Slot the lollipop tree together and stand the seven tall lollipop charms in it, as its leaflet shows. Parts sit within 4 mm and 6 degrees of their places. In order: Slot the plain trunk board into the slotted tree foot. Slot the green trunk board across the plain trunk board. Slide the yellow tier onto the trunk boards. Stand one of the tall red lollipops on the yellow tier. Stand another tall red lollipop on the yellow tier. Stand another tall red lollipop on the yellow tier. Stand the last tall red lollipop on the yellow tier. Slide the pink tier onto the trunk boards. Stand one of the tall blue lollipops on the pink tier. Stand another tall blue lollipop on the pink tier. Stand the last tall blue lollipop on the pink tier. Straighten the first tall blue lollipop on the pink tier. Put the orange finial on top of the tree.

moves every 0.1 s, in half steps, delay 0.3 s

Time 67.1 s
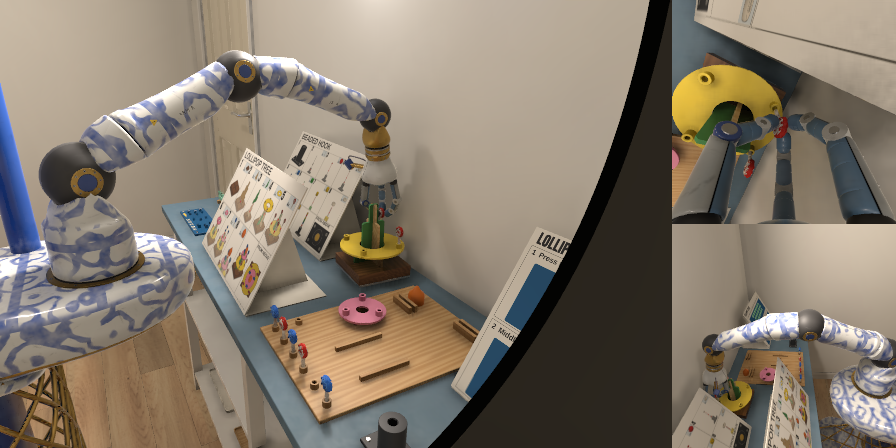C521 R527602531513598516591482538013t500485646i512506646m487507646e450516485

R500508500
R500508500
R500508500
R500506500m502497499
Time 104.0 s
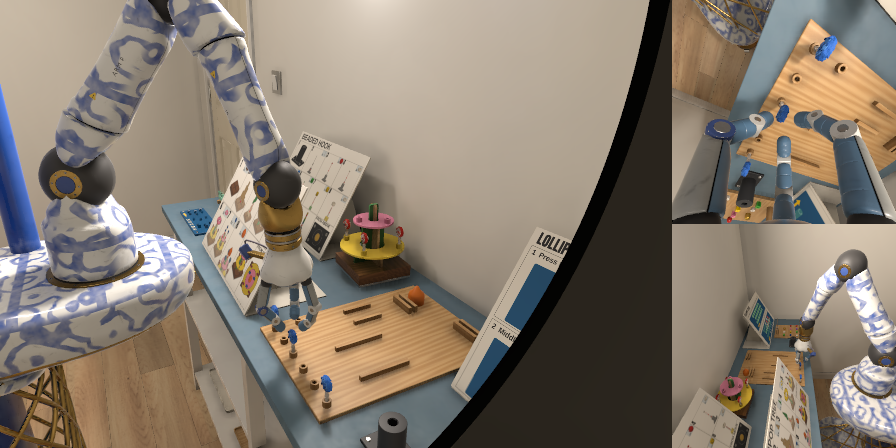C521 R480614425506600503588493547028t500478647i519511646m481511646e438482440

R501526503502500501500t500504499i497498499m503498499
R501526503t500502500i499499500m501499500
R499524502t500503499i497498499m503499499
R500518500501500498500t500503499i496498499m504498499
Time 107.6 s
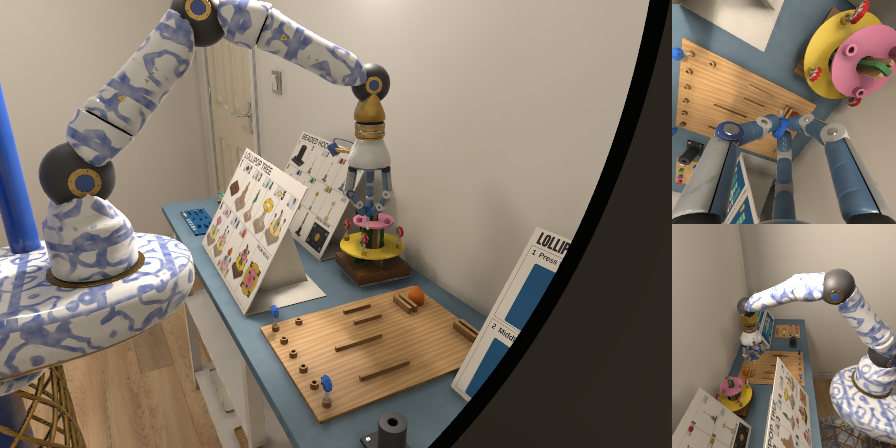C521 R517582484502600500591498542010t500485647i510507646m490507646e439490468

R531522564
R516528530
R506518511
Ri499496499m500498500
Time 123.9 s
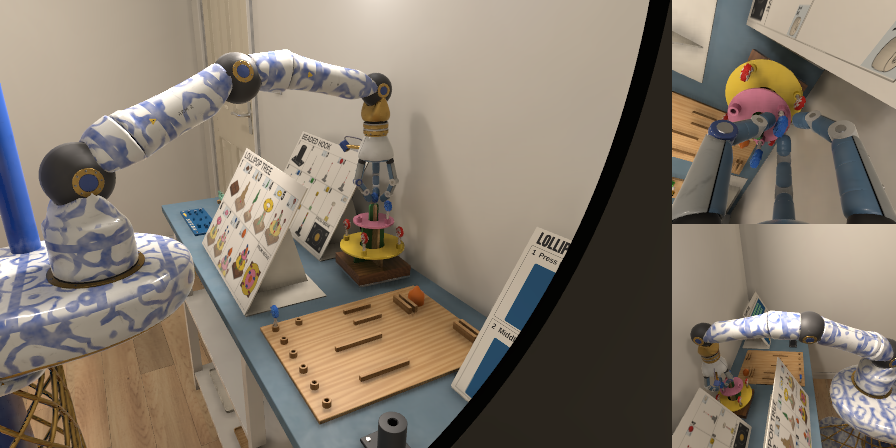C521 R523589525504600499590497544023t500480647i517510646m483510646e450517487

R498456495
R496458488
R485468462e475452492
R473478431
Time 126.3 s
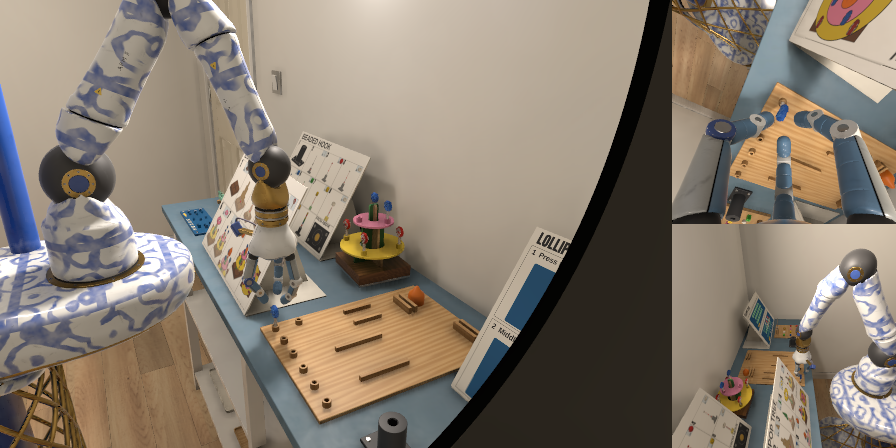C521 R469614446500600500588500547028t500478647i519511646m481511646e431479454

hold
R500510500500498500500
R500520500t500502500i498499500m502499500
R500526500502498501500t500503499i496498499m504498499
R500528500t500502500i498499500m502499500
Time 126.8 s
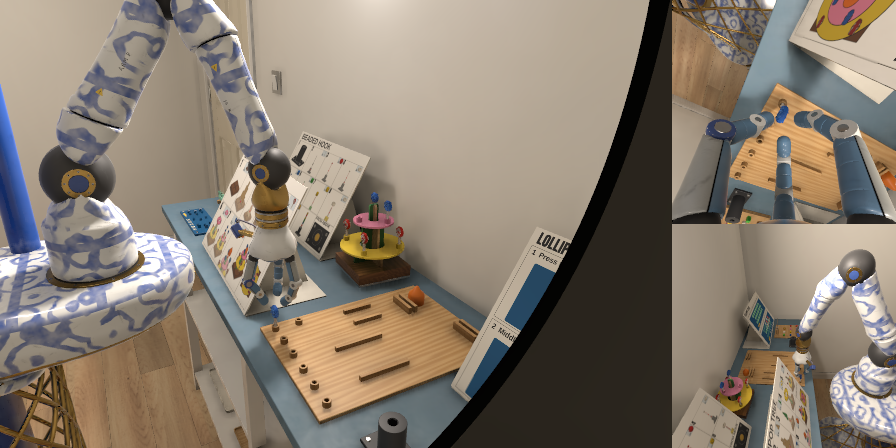C521 R469614446500600500588500547028t500478647i519511646m481511646e432480454

R500524500t500503499i497498499m503499499
R501518503501500498500t500500501i500500501m500500501
hold
R498502499
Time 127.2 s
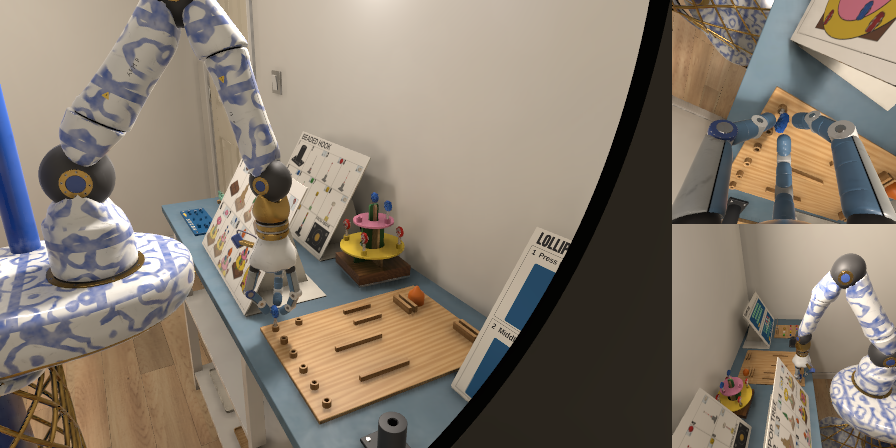C521 R469620446499600500588500548022t500481646i517510646m483509646e437483453

hold
Rt500504500i497498500m503498500
Rt500506500i495497500m505497500
Rt500507499i495497499
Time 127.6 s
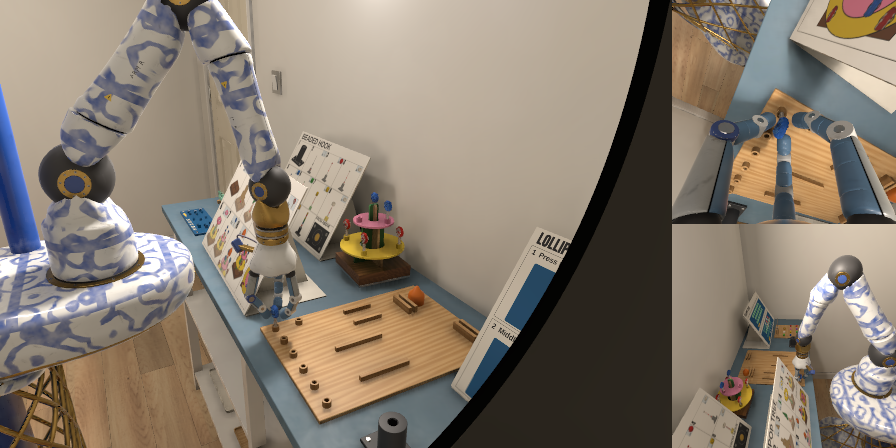C521 R469622446500600500588500548023t500481647i517510647m483510647e439484453

Rt500506499i495497499m505497499
Rt500503499i497498499m503498499
Rt500505498i494496497m506496497
Rm506496496
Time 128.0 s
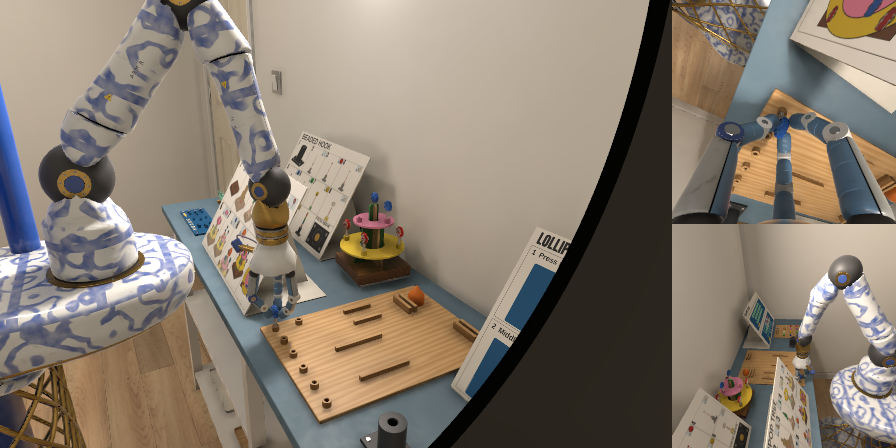C521 R469622446500600500588500548015t500485647i513508647m486508647e439484452

hold
Ri495497497
hold
hold
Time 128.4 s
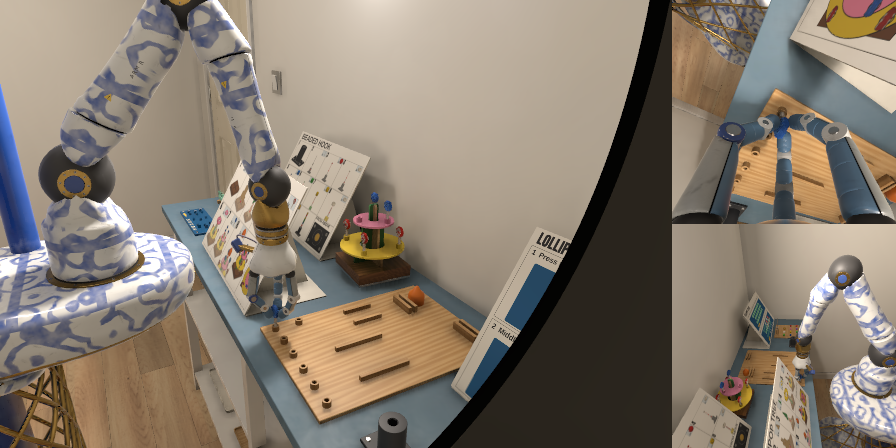C521 R469622446500600500588500548012t500486647i512507647m488507647e439484452

R500482500
R502464501
R512448507
R527438513499502502500
R550424526m504497498
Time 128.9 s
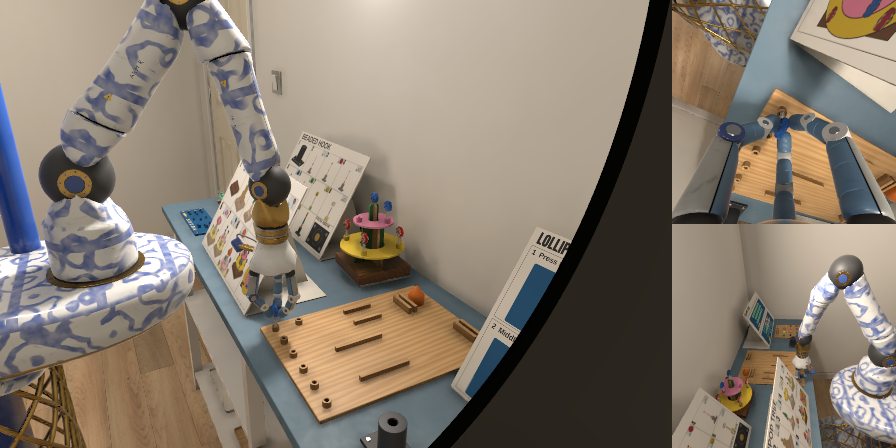C521 R469621446500600501588500548012t500486647i512507646m488507646e437483453

R571410539497502501500
R581408551497502501500
R585412562497504503500e499508530
R583424578499504504500e514520540
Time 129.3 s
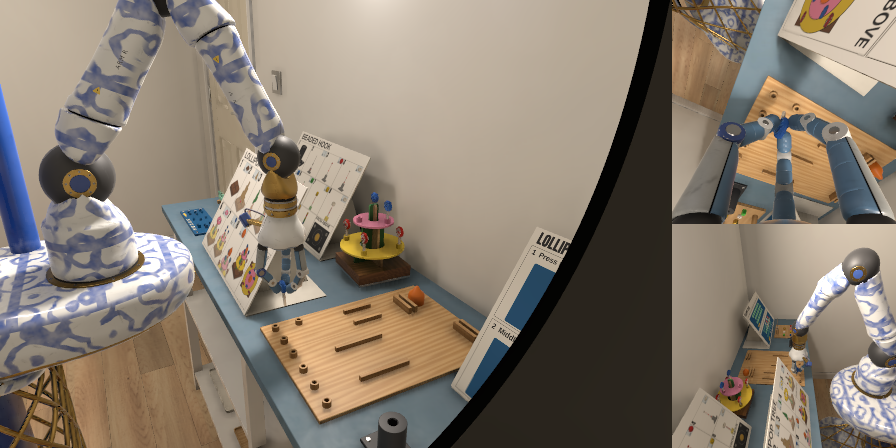C521 R475607449500600501588500547012t500486647i512507646m488507646e428478454

R578440595499504502500
R571460608499504502500
R564474620499504502500
R553484626500504500500
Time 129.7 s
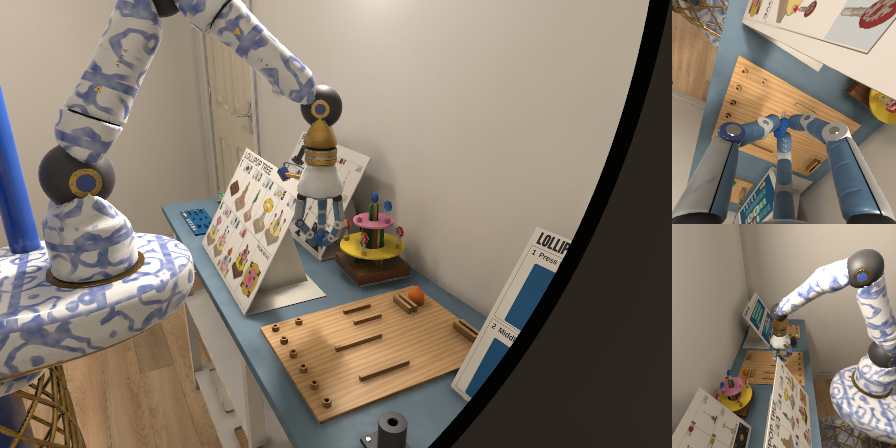C521 R493588463498600499589502545012t500486647i512507646m488507646e427480460

R545488632500504500500
R535498623500504500500
R528510608
R518520569
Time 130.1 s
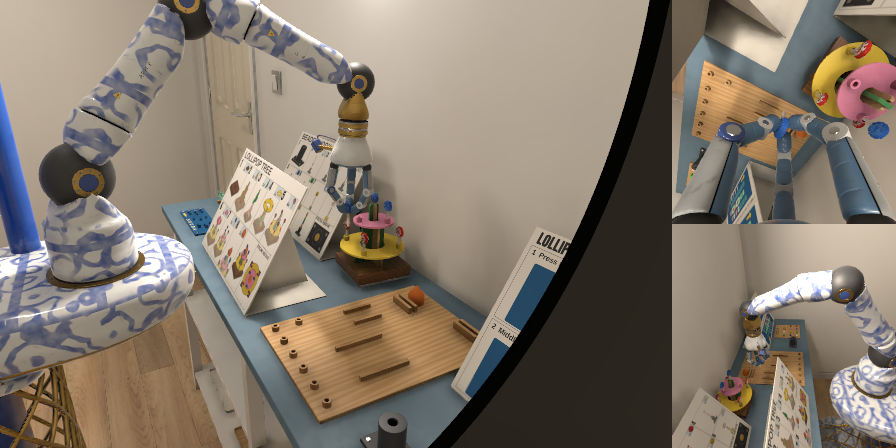C521 R506581488497600498591504542012t500486647i512507646m488507646e435489472

R508526533
R503518514503502499500
hold
hold
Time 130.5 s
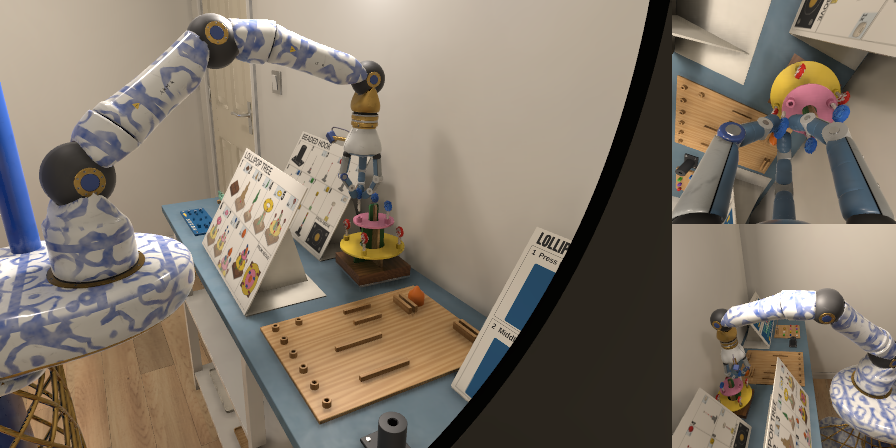C521 R512583510496600497591505540012t500486647i512507646m488507646e441501481

hold
hold
R501502503500496504500
R503504503500492506500
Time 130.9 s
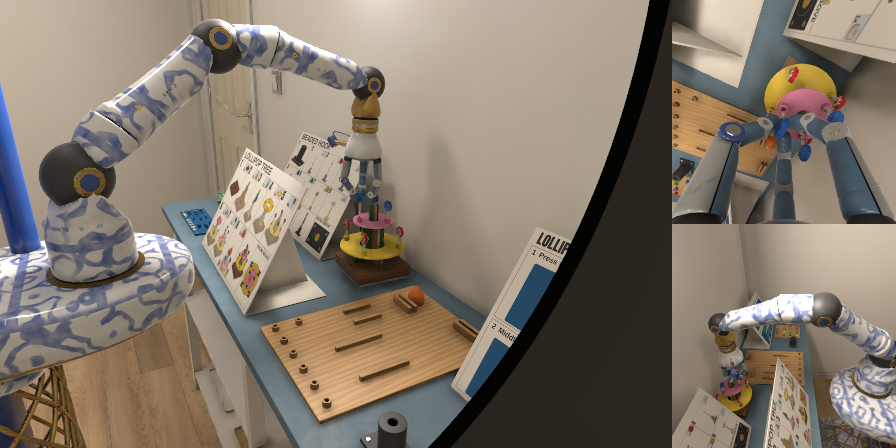C521 R512585512496600498592504540012t500486647i512507646m488507646e442502482

R503506503500494506500t500505497i496497498m504496498
R499506502500496504500
R500504500
R500504500
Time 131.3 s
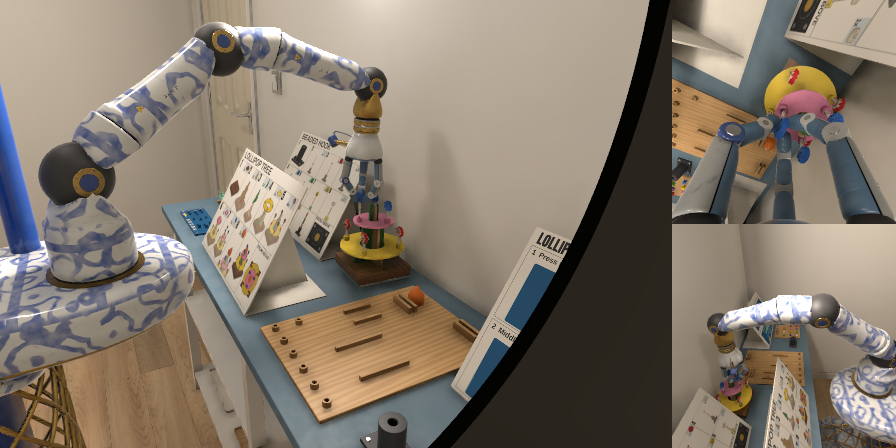C521 R513585512494600498591506541012t500486647i512507646m488507646e444504482

R500506500
R500508500
R500508500
R500508500
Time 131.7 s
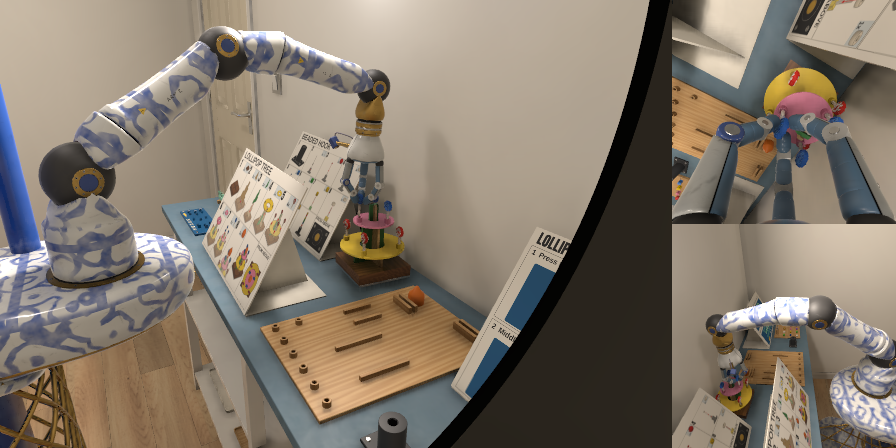C521 R513587512492600498590508544012t500486647i512507646m487507646e445506482

R498508499
R499506497
R501504498
R500502500
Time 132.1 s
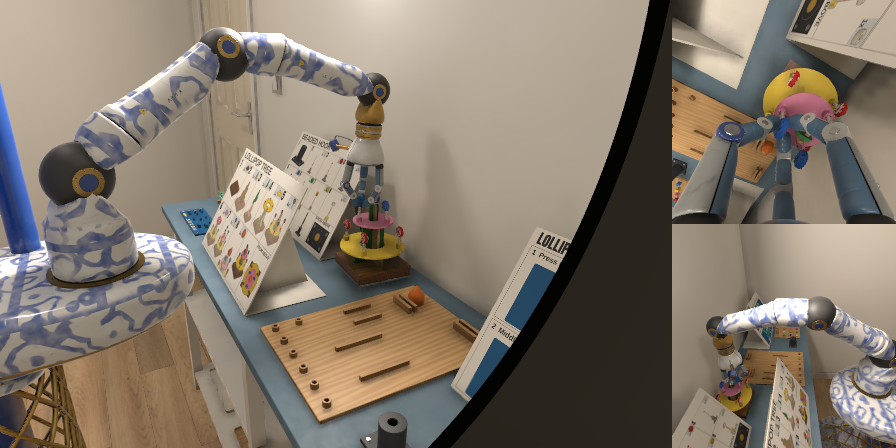C521 R513588512492600498590508544012t500486647i512507646m487507646e445506483

hold
hold
hold
hold
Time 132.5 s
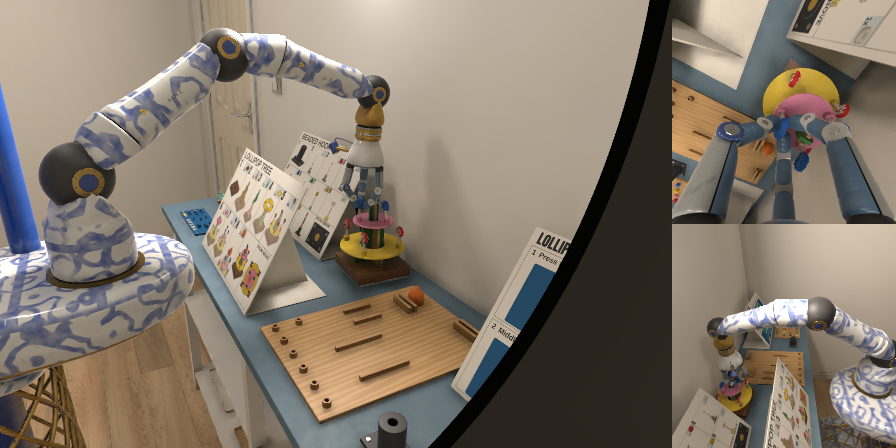C521 R513589512492600498590508544012t500486647i512507646m487507647e445506483

hold
hold
hold
hold
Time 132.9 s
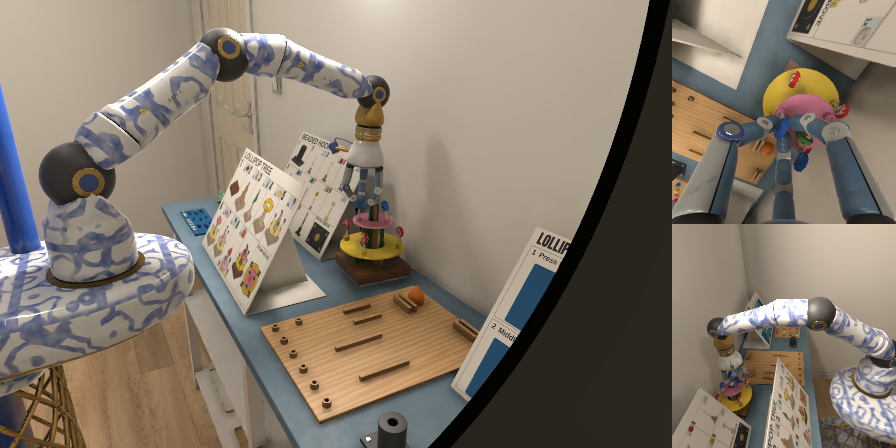C521 R513589512492600498590508544012t500486647i512507646m487507647e445506483

hold
hold
hold
hold
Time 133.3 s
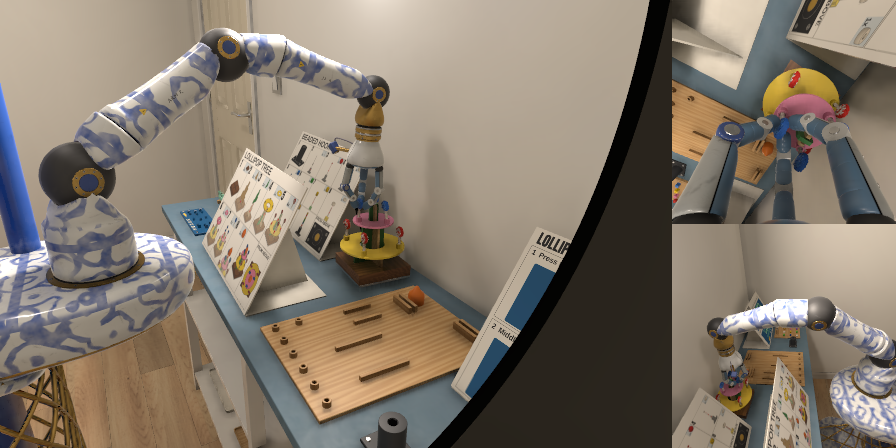C521 R513589512492600498590508544012t500486647i512507646m487507647e445506483

hold
R499500497501500498500
hold
R498500499503500497500i497497499m504497498
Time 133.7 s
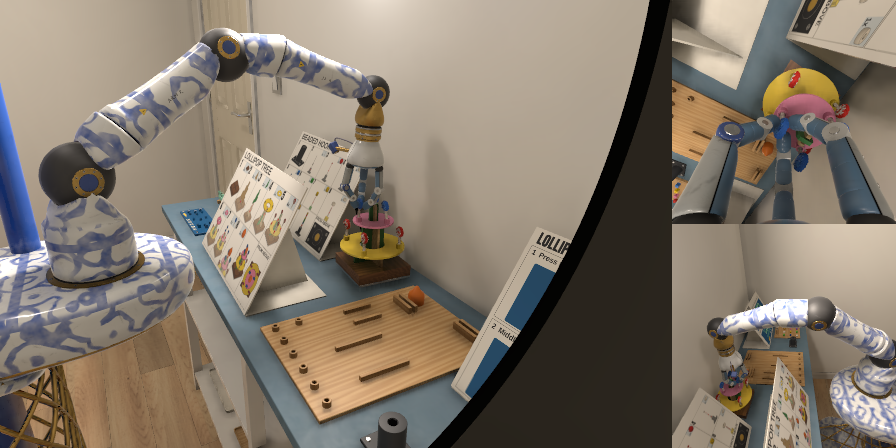C521 R513589512492600498590508544012t500486647i512507646m487507647e445506483

hold
R498498499501500498500
hold
hold
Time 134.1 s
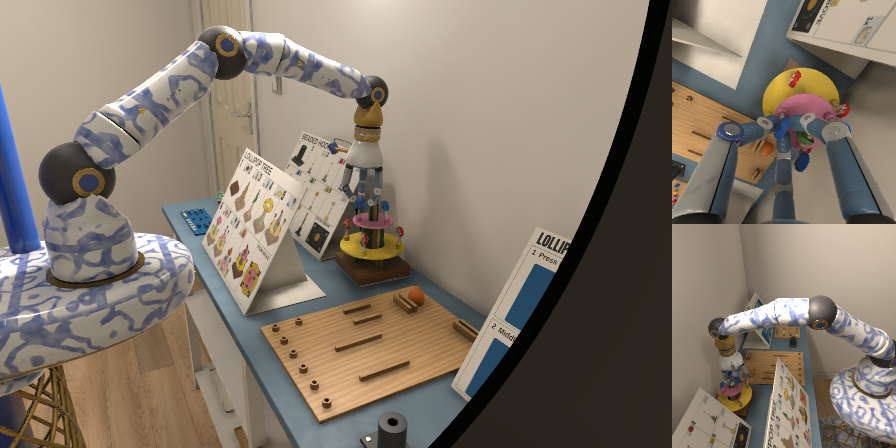C521 R513590512493600499590506544012t500486647i512507646m487507647e444505482

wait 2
Rt500503499i498498499m502498499
Rt500499500i499500500m501500500
Ri501501500m499501500
Rt500498500i502501500m498501500
Rt500498500i502501500m498501500
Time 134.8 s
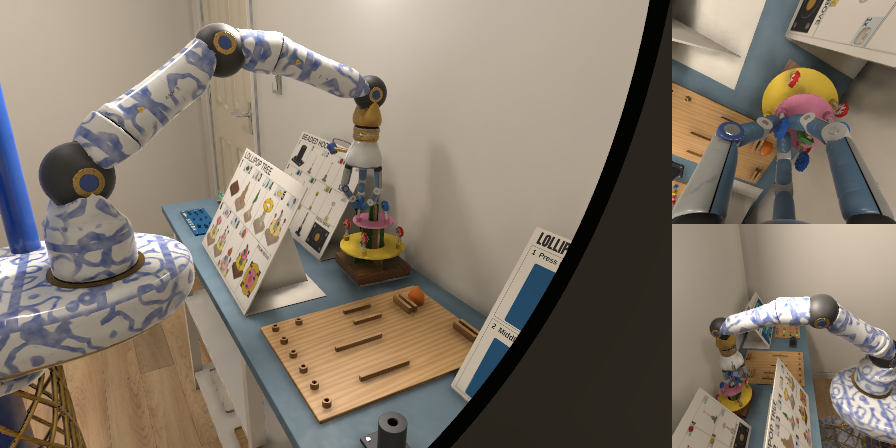C521 R512590512494600500590505544012t500486647i512507647m488507647e444504482

Rt500497500i503501500m497501500
Rt500496500i504502500m497502500
hold
hold
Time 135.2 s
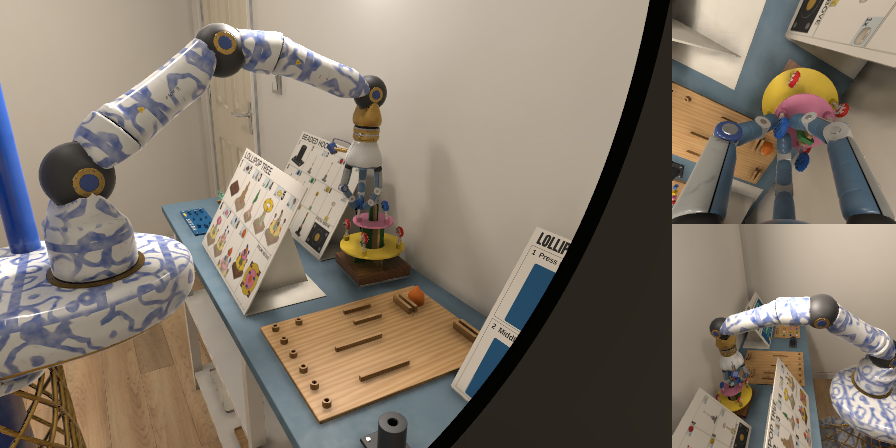C521 R512590512494600500590505544016t500484647i514508647m486508647e444504482

hold
hold
hold
hold
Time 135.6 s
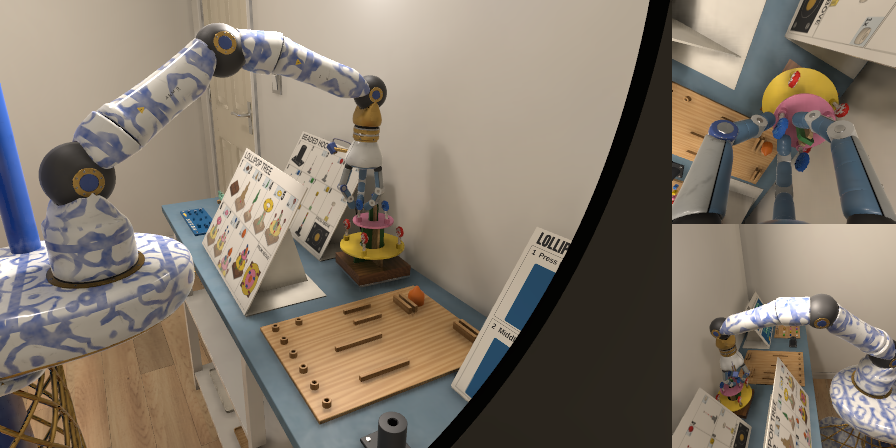C521 R512590512494600500590505544024t500480647i517510647m483510647e444504482

R500484500t500499500m498501500
R500468500t500498500i501501500
R501462498
R508462497
